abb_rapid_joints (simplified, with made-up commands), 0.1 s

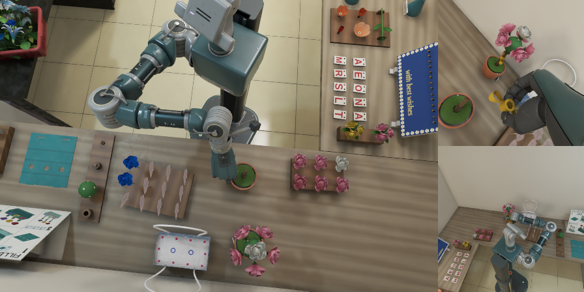R joints 104 5 -77 113 75 -85 71, 365 201 312, -1 -1 -100, 77 64 -1, 13, tips 15 32 124, 23 62 125, 6 59 125, -10 42 56, -22 41 51. Torso joints 694. Base. Camera 495 241 1238, -19 -11 -97, -49 87 0
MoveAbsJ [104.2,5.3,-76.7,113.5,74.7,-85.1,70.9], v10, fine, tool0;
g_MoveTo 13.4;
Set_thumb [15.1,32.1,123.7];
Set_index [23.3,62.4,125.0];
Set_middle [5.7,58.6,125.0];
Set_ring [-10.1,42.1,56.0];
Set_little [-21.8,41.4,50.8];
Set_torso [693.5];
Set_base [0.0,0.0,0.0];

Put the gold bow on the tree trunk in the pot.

MoveAbsJ [102.3,-0.8,-79.7,110.2,70.4,-82.7,71.6], v300, fine, tool0;
g_MoveTo 0.4;
Set_thumb [15.4,39.0,121.8];
Set_index [23.0,58.7,124.1];
Set_middle [5.7,55.9,124.0];
Set_ring [-10.5,41.7,56.6];
Set_little [-21.1,40.6,51.4];
Set_base [0.1,0.0,0.0];
